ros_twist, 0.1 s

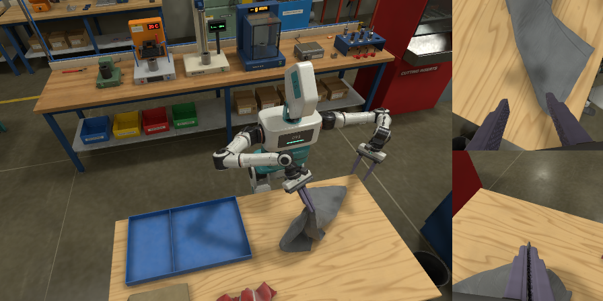R 570 -111 318, 61 30 -73, 28 -95 -16, 4. L 378 284 202, 17 -30 -94, -87 -50 0, 60. Base. Camera 1160 -601 1386, -70 14 -70, 24 97 -4

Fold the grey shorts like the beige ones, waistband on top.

right_twist: {linear: {x: -0.047, y: 0.037, z: 0.142}, angular: {x: 0.19, y: -0.16, z: 0.15}}
right_gripper: {position: 0.005}
left_twist: {linear: {x: 0.000, y: 0.000, z: 0.000}, angular: {x: 0.00, y: 0.00, z: 0.00}}
left_gripper: {position: 0.060}
cmd_vel: {linear: {x: 0.000, y: 0.000}, angular: {z: 0.00}}
